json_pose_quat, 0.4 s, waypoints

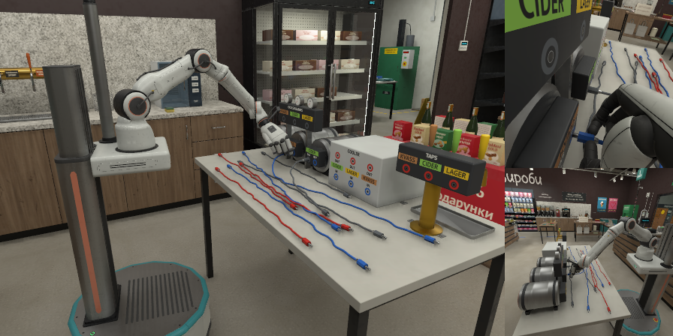R 793 127 863, 42 3 -91, 7 -100 0, 0, tips 21 55 153, 26 86 155, 9 64 89, -15 60 80, -31 59 72. Base. Camera 127 -1452 1362, 27 91 -32, 96 -29 -1
{"arm": {"position": [0.793, 0.127, 0.863], "rotation": [0.009, -0.975, -0.034, -0.217], "gripper": 0.000, "thumb": [0.021, 0.055, 0.153], "index": [0.026, 0.086, 0.155], "middle": [0.009, 0.064, 0.089], "ring": [-0.015, 0.060, 0.080], "little": [-0.031, 0.059, 0.072]}, "base": [0.000, 0.000, 0.000]}

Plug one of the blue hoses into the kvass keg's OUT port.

{"arm": {"position": [0.797, 0.127, 0.863], "rotation": [0.007, -0.976, -0.032, -0.217], "thumb": [0.029, 0.080, 0.138], "index": [0.030, 0.060, 0.140], "ring": [-0.015, 0.061, 0.079]}}
